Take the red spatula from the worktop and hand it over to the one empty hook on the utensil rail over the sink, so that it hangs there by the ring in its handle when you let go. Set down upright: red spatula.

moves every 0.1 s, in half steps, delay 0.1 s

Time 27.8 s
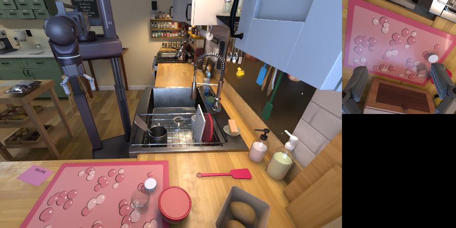C533 R419560382500600500591500541070e410511405

hold
R500504500
R500516500e500516500
R500530500e500530500
R500544500e500538500
R500554500e500544500
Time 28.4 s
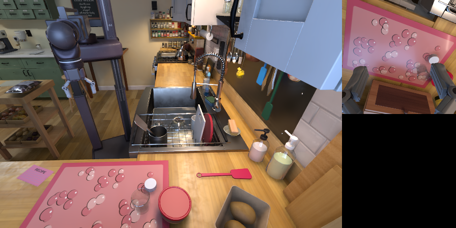C533 R419564382500600500591500541070e410514405

R500558500e500544500
R500556500e500544500
R500556500e500542500
R500556500e500542500
R501556499e500542500
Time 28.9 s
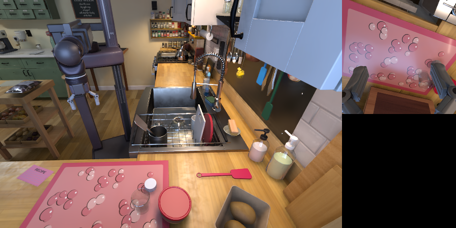C533 R419577382500600500591500541070e410527405

R501554499e500542500
R500548500e500542500
R500534500e500534500
R500514500
hold
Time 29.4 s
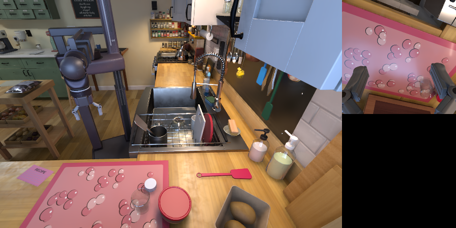C533 R419588382500600500591500541070e410538405

hold
R500500500
hold
R504502499
R519500497500506494500
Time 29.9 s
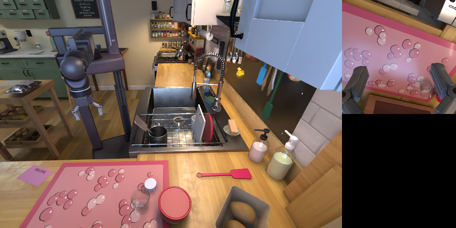C533 R419587382500600500591500541070e410538405

R537500493501514489500
R560498489502522485500
R577498487502526482500
R591496485504530478500
R599494484506534476500
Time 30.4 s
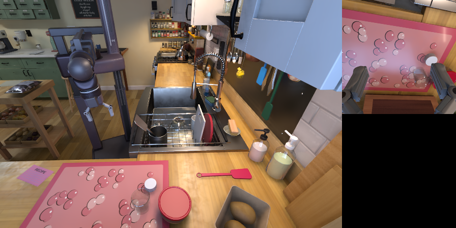C533 R435587379513599500596487524070e416539402

R603492483508536479500
R603490483510536481500
R602490481510536481500
R600490483512536481500
R600490483514536482500
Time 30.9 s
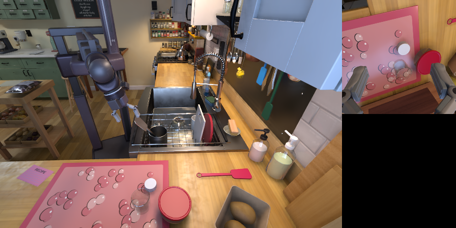C533 R463585374532595500594469489070e433539397

R602490481514538485500
R603492483515536487500
R600492483516536488500
R600492483518538490500
R599492484519536491467
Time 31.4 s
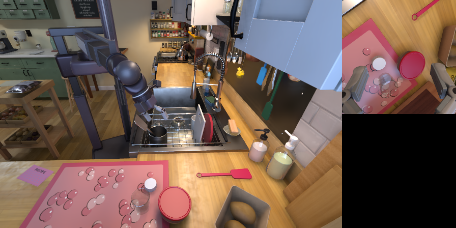C533 R491583369543590500579462452070e453539390

R600494483519536491500
R599494481520538493500
R599494481522538494500
R600494483520538495500
R599496484521538497500
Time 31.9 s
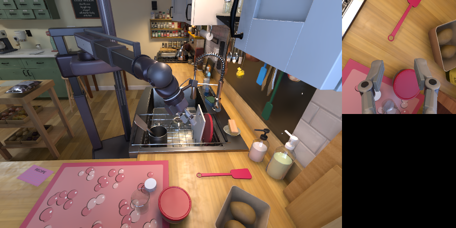C533 R519581364550587501554470421037e476539384

R600496483523538498500
R599498481523538498500
R597498483523538498500
R587498486520536498500
R576498488517530498500
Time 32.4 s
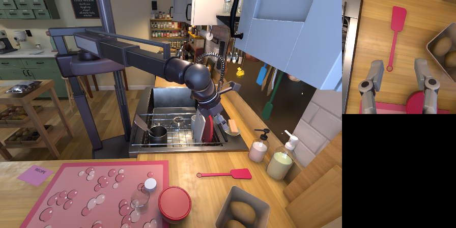C533 R546581359551586501521489403037e502539378

R560498489514524501500
R546500491511518501500
R531500496507514499500
R519500497504508499500
R507498499
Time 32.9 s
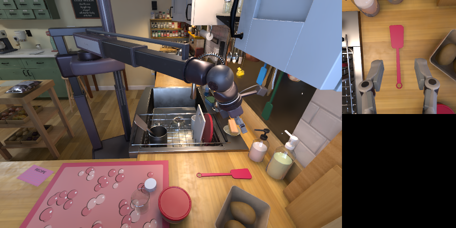C533 R560581357551586500502499400037e516539374

hold
R500500500
hold
hold
R499506499
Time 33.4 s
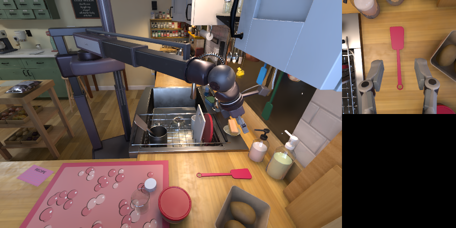C533 R561581357551586501502500400037e517539374

R500514500e500514500
R500524500e500524500
R500532500e500532500
R500540500e500538500
R500548500e503542500
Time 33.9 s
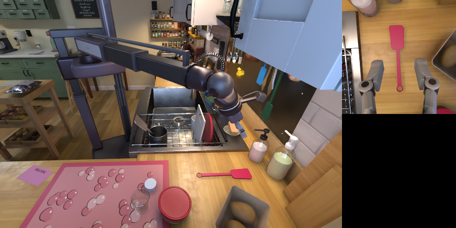C533 R561587357551586501502500400037e517544374

R500554500e506544500
R500556500e506544500
R500552500e503542500
R500554500e501542499
R499552499e500542500
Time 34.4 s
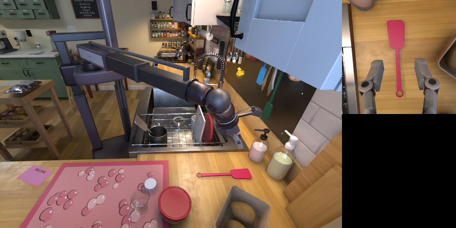C533 R561600357550587501502500400037e518556374

R500552500e500544500
R500552500e500544500
R500552500e500544500
R500552500e500544500
R500554500e501542499
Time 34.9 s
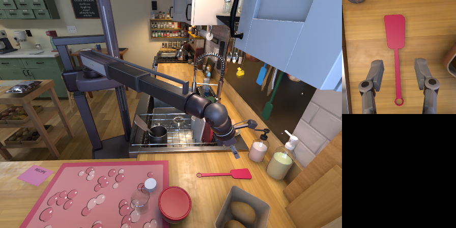C533 R561612357550587501502500400037e518569374

R500554500e501544499
R500552500e500542500
R500550500e500542500
R499552499e500542500
R499552499e500542500
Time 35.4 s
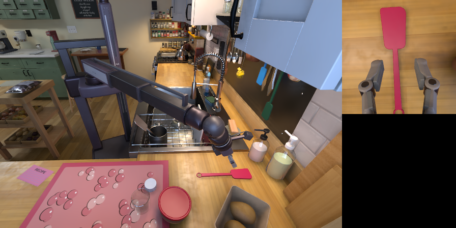C533 R561624357550587501502500400037e518581374

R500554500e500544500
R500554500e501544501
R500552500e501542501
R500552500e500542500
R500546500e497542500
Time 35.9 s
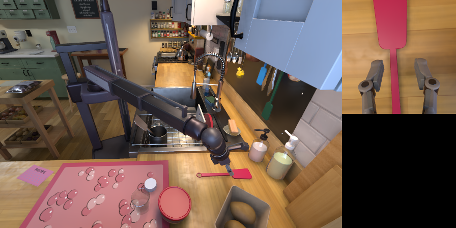C533 R561637357550587501502500400037e518594374

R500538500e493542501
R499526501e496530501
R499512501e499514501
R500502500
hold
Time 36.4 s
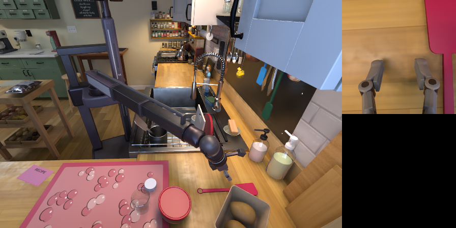C533 R560644357551586501502500400037e517603374

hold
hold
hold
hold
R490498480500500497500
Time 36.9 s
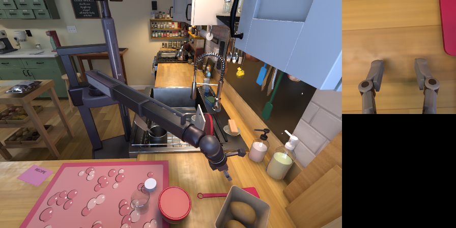C533 R561644357551586501502500400037e517602374

R477494456500500494500
R461496438500500494500
R451498434
R451502439500498503500
R455506449501498507500
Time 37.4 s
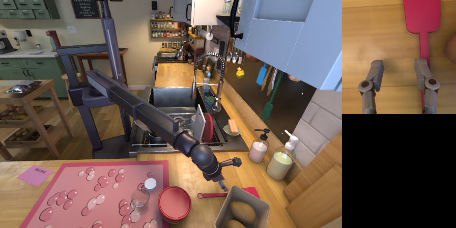C533 R551644343554584501502500400037e509602363

R466506466501500507500
R476504479500500506500
R488502489
hold
hold
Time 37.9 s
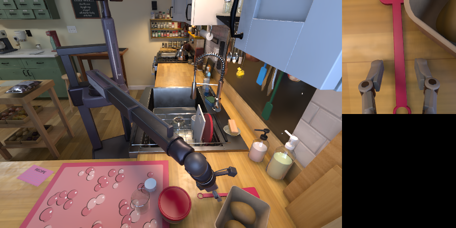C533 R544645336550587502503500400037e504602355

hold
R500502500499500501500
R500504500500500503500
R500504500500500506500
R500506500500500508500
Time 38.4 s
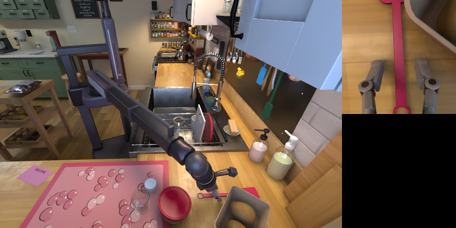C533 R544645336548587501503500400037e504603355

R503506500500500508500
R503508500501500510500
R501508499499500511500
R500508500499500511500
R500500500500500500500
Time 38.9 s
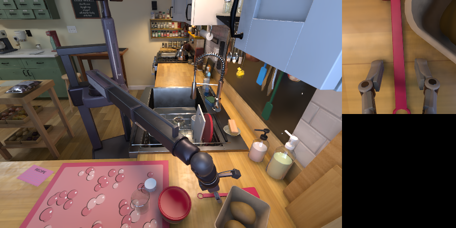C533 R545647336540592501503500400037e508602354

hold
hold
hold
hold
hold
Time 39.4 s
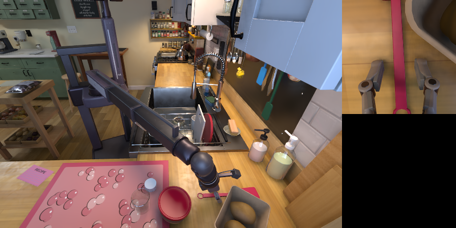C533 R545647336541591501503500400037e508602354

R500498500500500497463
R500496500500500494500
hold
hold
hold
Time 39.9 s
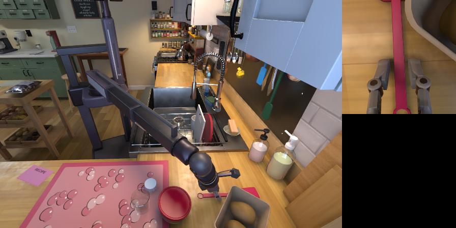C533 R545646336543590501503500400016e507602355

hold
hold
hold
R496498514499500499500
R491498529500500497500
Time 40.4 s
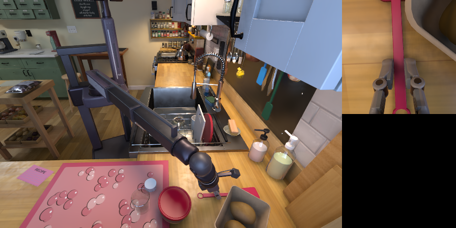C533 R545646336543590501503500400012e507602354

R485498543
R479498548
R479500540
R486500526
R492502512500500503500
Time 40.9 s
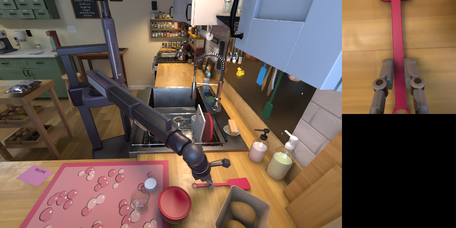C533 R540646347544590501503500400012e502602365

R497502505500500503515
hold
R499500501
hold
R503498500
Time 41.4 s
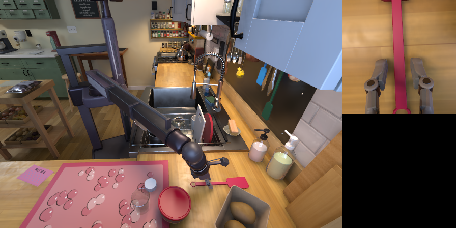C533 R539647348543590501503500400027e502602367

R520498501500500497500
R537498502
R547498501
R548500500
R534500499
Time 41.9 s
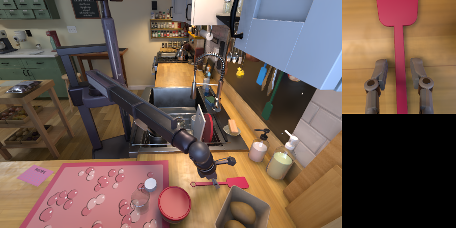C533 R548646349544590501503500400027e508602367

R517500501500500503500
R507500502
hold
hold
R500500500500500500473
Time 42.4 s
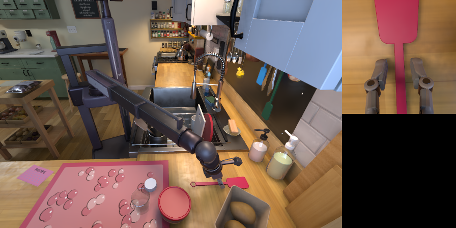C533 R551646349543590501503500400027e513602366

hold
hold
hold
hold
hold
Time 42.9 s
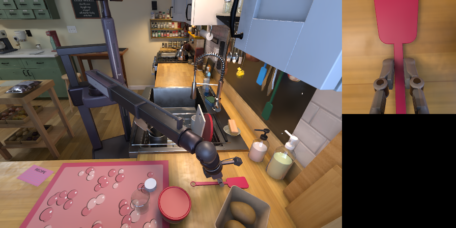C533 R551646349543590501503500400011e513602366

hold
hold
R497498500
R497492500
R500482500e499484499
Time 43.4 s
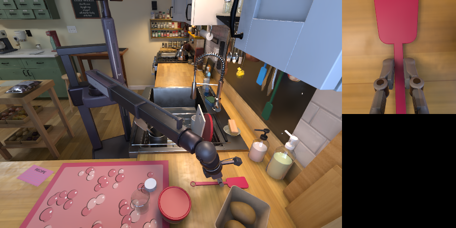C533 R551646349543590501503500400011e513602366

R501472501e500474500
R500464500e500466500
R500456500e497460500
R500448500e494456500
R500442500e493456501
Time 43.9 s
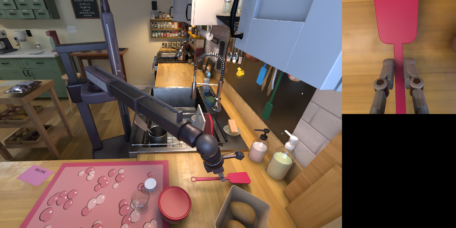C533 R551637349543590501503500400011e513594366

R500442500500500500500e494456500
R500444500e497456500
R500446500e500456500
R500448500e500458500
R500444500e499458501
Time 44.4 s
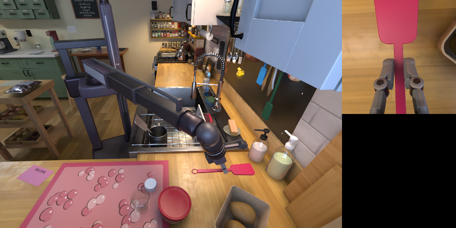C533 R551624349545589501503500400011e512582366

R500444500e497458500
R500444500e499458501
R500446500e500458500
R500446500e500456500
R500446500e500458500
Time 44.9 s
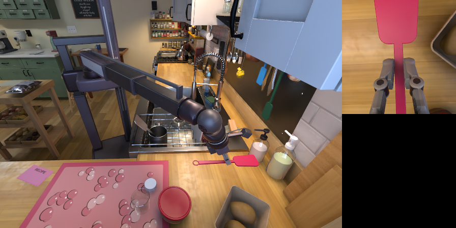C533 R551612349545589501503500400011e512569366

R500446500e500458500
R499444501e499458501
R499446501e499458501
R500446500e500458500
R500448500e501456499
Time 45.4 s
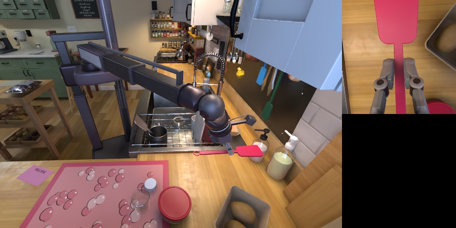C533 R551599349545589501503500400011e512557366

R500446500e500456500
R500446500e500458500
R500446500e499458499
R500448500e500458500
R500456500e504458499
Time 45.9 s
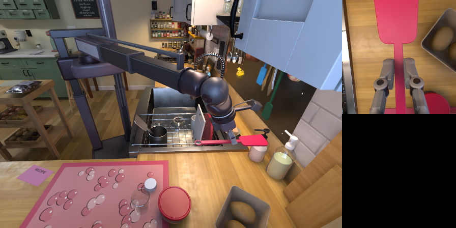C533 R551587349545590501503500400011e512544366

R500466500e506464500
R500480500e503480500
hold
hold
R504500507494494500500
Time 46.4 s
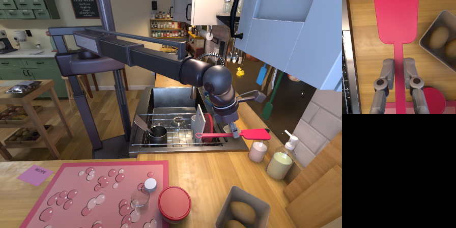C533 R551581349543590501503500400011e513536366

R506498516486486499500
R509496525476478500500
R513494529467472500500
R516494536463466498500
R518492541460464498500
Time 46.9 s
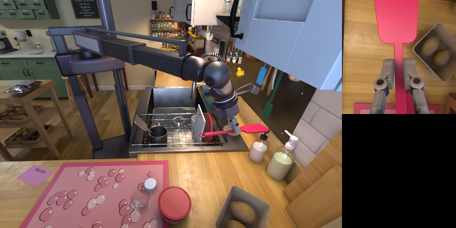C533 R554580355544589491522480404011e514536375

R519488542459464499500
R522486542459462499500
R523484544459462499500
R522482545460464498500
R526478550460462498500
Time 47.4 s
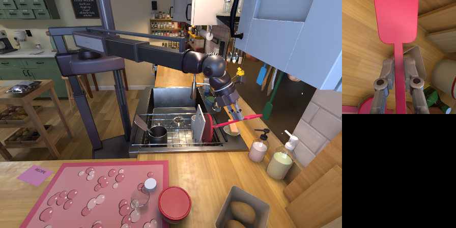C533 R560577366551582474551447433011e516537393

R526476550459462499500
R527476554459462499500
R528476555459462499500
R528476558460462498500
R529474560460462498500
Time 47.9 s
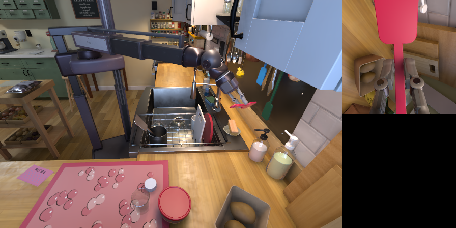C533 R568570381563570465568429480011e516536411

R529474562460462498500
R532474565459462499500
R532474568459462499500
R533474570460462498500
R534474574460462498500
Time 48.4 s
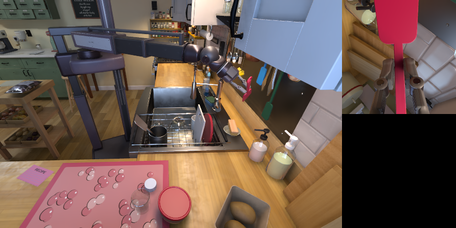C533 R576563399576555466565431533011e518536428

R536476576459462499500
R534478577459462499500
R535480578460462498500
R537482580460462498500
R537484583458460498500
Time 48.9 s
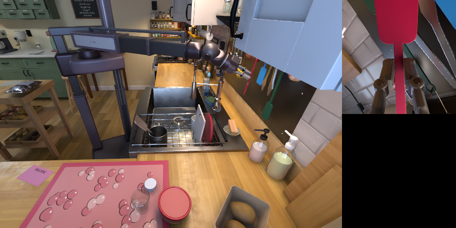C533 R586558421587543477544452576011e521536442

R537486583458462498500
R539488583459462499500
R537490574463466501500
R532494565467470500500
R524496551475476499500
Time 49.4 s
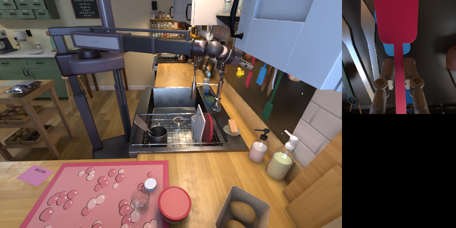C533 R597554443593537493513486598011e528536455

R520498541480480499500
R514498528486486499500
R508500517492492500500
R504500507497496500500
hold
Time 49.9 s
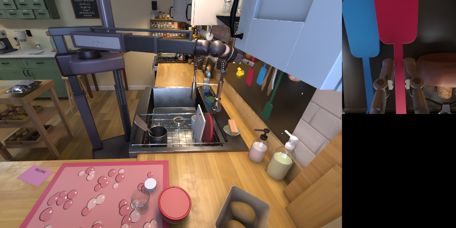C533 R601554452593536501499500600011e532537460

hold
hold
hold
R505498503
R511498506
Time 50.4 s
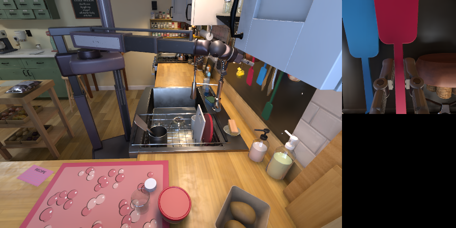C533 R601554451593536501499500600011e532537460

R517498507
R520498504
R520500501
R518502500
R517504501500500503500
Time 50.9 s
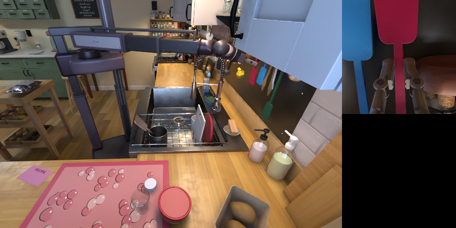C533 R606554453593536501499500600011e537537461

R514506501500500506500
R511510501498500507500
R507510499500500508500
R504508499
R501506499501500504500
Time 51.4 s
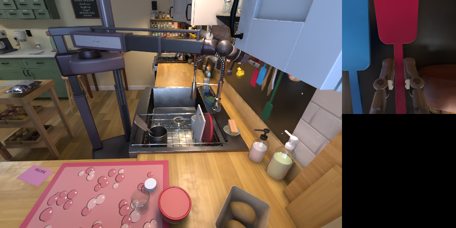C533 R609556453591541501499500600011e541536461

R500504500500500503500
hold
hold
hold
R500500500500500500514
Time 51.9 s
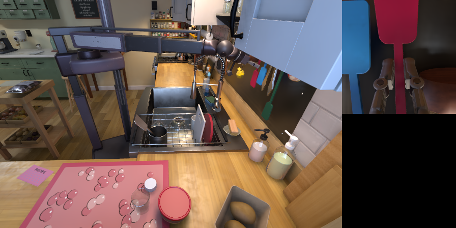C533 R610557453591542501499500600011e542537461

hold
hold
hold
R493500498
R483500499
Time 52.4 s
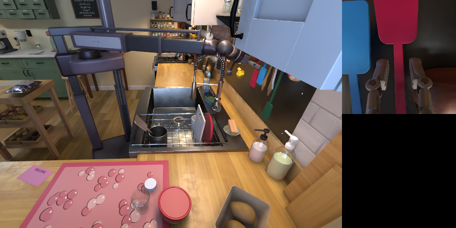C533 R609557453591542501499500600025e542537461

R465498500
R445498498
R429500499500500500540
R422500500500500500540
R425500500500500500540
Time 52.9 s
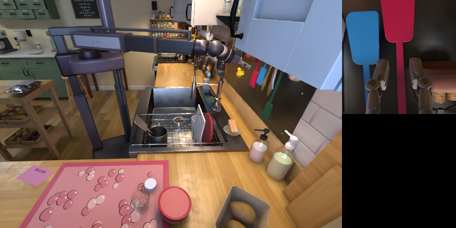C533 R596557452591542501499500600025e530537461

R439500498500500500540
R455500498500500500540
R472500498500500500540
R486500499500500500534
hold
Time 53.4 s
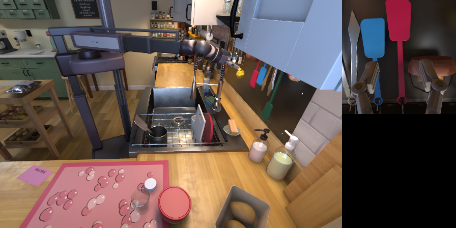C533 R582557452591542501499500600054e515537462

R500500500
hold
hold
hold
hold
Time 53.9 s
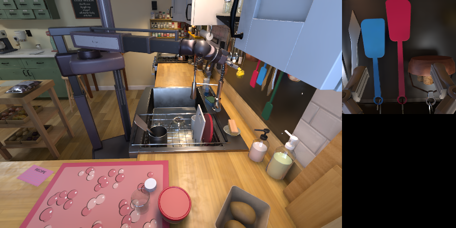C533 R582557452591542501499500600070e515537462

hold
hold
hold
hold
hold
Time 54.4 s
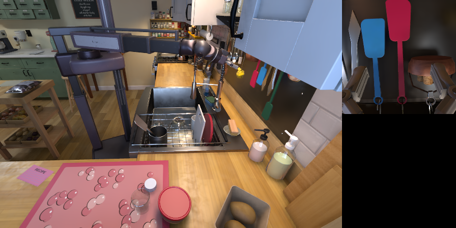C533 R582557452591542501499500600070e515537462

hold
hold
hold
hold
hold
